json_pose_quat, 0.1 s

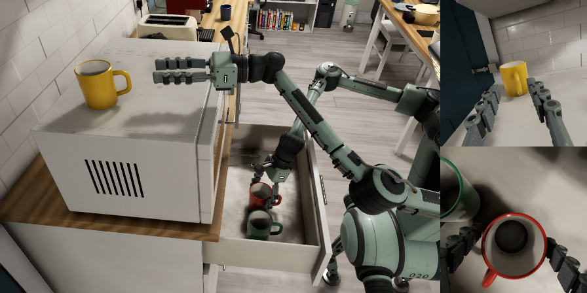R 615 -6 768, 31 13 -94, 38 -93 0, 98. L 874 87 1282, 99 17 0, 17 -99 0, 45. Camera 684 713 1631, 7 -74 -67, -99 -11 1
{"right": {"position": [0.615, -0.006, 0.768], "rotation": [0.032, -0.967, -0.189, -0.168], "gripper": 0.098}, "left": {"position": [0.874, 0.087, 1.282], "rotation": [0.060, -0.706, -0.060, -0.703], "gripper": 0.045}}

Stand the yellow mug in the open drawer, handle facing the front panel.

{"right": {"position": [0.615, -0.007, 0.769]}, "left": {"position": [0.875, 0.087, 1.282]}}
